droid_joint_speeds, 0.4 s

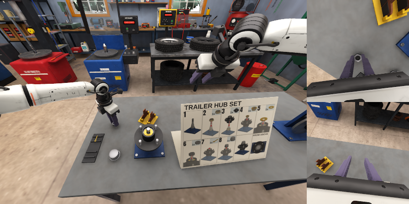R joints 124 49 -113 106 -98 67 58, 583 -241 1081, 57 0 -82, 0 -100 0, 50. L joints 91 33 -110 78 -86 71 3, 539 215 828, 0 0 -100, -66 -75 0, 28. Torso joints 362. Base. Camera 154 -3 1338, 74 -3 -67, -5 -100 0

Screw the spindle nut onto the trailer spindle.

[0.00, 0.00, 0.00, 0.00, 0.00, 0.00, 0.00, 0.61, 0.30, -0.03, 0.09, 0.40, 0.12, 0.25, 1.45, 0.84, 0.000, 0.000, 0.000, 0.000]
